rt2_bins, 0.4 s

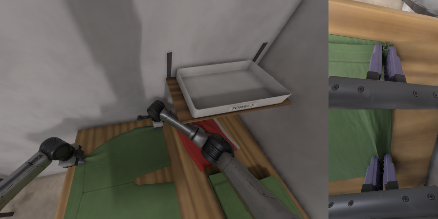R 600 -42 15, 0 0 -100, 100 1 0, 7. L 479 388 16, 0 0 -100, 100 1 0, 9. Base. Camera 234 -14 665, 60 -11 -80, -19 -98 0

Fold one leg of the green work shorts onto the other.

0 125 128 138 124 119 128 236 126 128 137 127 122 128 242 128 128 128
